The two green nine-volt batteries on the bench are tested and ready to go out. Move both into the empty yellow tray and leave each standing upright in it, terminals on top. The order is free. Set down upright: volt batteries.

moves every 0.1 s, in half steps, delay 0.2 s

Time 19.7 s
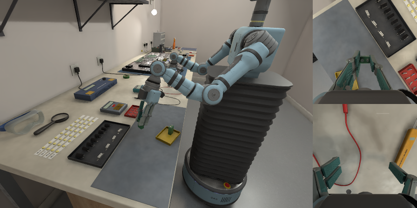C529 R538610541500600500526500597120e594572526 L491591380471593477435498576025e560561387

L595516494501526494500
L587528494501524494500
L560540497503516495500
L533546497503510497500
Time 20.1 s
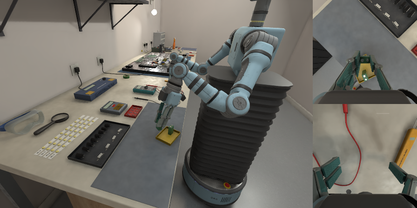C529 R539610541500600500526500597120e594572526 L514593379468593482453501588025e582562364

L513536499
L504522499
L500510500
hold
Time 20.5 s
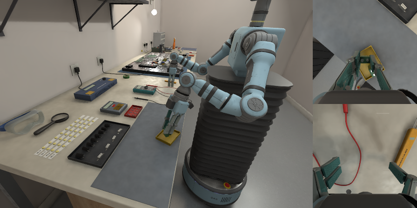C529 R539610541500600500526500597120e594572526 L518601379469594485457500590025e587561360

hold
hold
L500506500
L500514500500502500500
L502516500
